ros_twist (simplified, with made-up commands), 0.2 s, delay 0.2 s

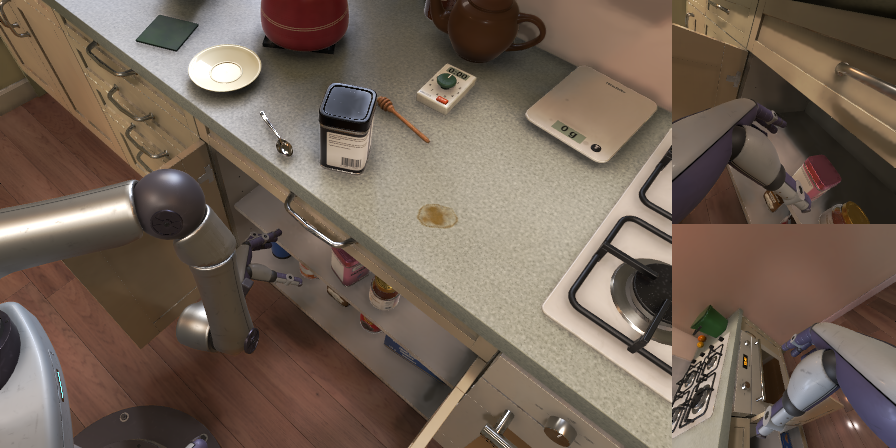R 370 -231 1087, 90 18 -40, 5 -95 -31, 106, tips 16 -12 136, 28 115 137, 5 116 138, -18 116 134. L 552 242 657, 87 8 -49, 8 -100 -1, 106, tips 16 11 136, 28 -113 138, 5 -114 138, -17 -114 134. Camera 446 -279 1571, 22 51 -83, 93 -36 2

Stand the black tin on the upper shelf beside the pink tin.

right_twist: {linear: {x: 0.000, y: 0.000, z: 0.000}, angular: {x: 0.00, y: 0.00, z: 0.00}}
right_gripper: {position: 0.106}
right_thumb: {thumb_x: 0.000, thumb_y: 0.000, thumb_z: 0.000}
right_index: {index_x: 0.000, index_y: 0.000, index_z: 0.000}
right_middle: {middle_x: 0.000, middle_y: 0.000, middle_z: 0.000}
right_ring: {ring_x: 0.000, ring_y: 0.000, ring_z: 0.000}
left_twist: {linear: {x: -0.083, y: 0.004, z: 0.215}, angular: {x: -0.03, y: 0.07, z: -0.24}}
left_gripper: {position: 0.106}
left_thumb: {thumb_x: 0.000, thumb_y: 0.000, thumb_z: 0.000}
left_index: {index_x: 0.000, index_y: 0.000, index_z: 0.000}
left_middle: {middle_x: 0.000, middle_y: 0.000, middle_z: 0.000}
left_ring: {ring_x: 0.000, ring_y: 0.000, ring_z: 0.000}
